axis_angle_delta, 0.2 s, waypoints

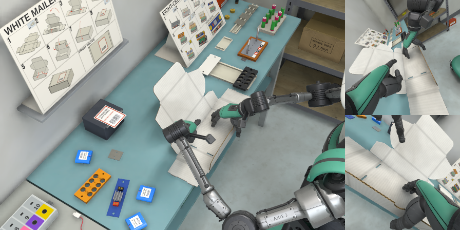R 480 -35 868, -2 -1 -100, 100 0 -2, 92, tips 16 -4 124, 21 102 125, 4 102 125, -13 103 122, -28 102 104. L 535 167 959, -1 0 -100, -26 97 0, 0, tips 26 -84 87, 27 -144 97, 6 -40 64, -9 -37 58, -21 -38 54. Base. Camera 143 902 2062, 35 -56 -75, -85 -52 -1

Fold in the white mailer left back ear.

right position: -0.1 0.0 -0.9; rotation: -0.13 0.99 0.08 2.1; gripper: 9.2; thumb: 0.0 0.0 0.0; index: 0.1 0.0 0.0; middle: 0.1 0.0 0.2; ring: 0.0 0.0 -0.1; little: 0.0 0.0 0.0
left position: 1.2 5.5 -0.9; rotation: 0.00 0.01 1.00 3.6; thumb: 0.0 0.0 0.0; index: 0.0 0.0 0.0; middle: 0.0 0.1 0.0; ring: 0.0 0.0 0.1; little: 0.1 0.1 0.1
base: 0.0 0.0 0.0
